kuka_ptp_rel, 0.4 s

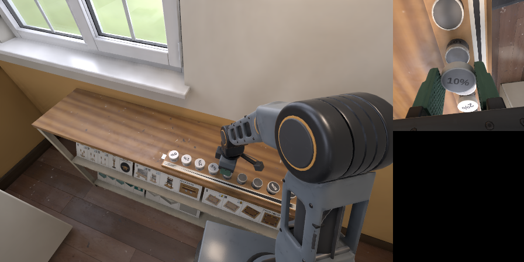R joints -27 21 126 0 33 -57, 382 163 87, 0 0 -100, -100 10 0, 41. Torso joints 455. Base. Camera 14 186 718, 62 16 -77, 25 -97 0

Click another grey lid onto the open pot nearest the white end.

PTP_REL {A1 1.02, A2 2.42, A3 0.83, A4 -0.04, A5 -3.25, A6 -0.97}
GRIP(30.4)
